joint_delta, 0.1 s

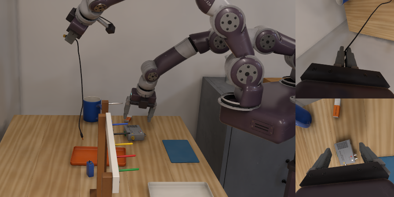R joints -47 71 11 45 -25 46 -81, 514 199 79, 34 -8 -94, -56 -81 -14, 88. L joints 44 25 9 79 55 45 -39, 552 487 413, 75 -7 -65, -38 76 -52, 10. Torso joints 755. Camera -565 1201 652, 68 -66 -32, -68 -73 6

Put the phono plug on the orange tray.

R539431518562624485480500 L500499500500500499500491
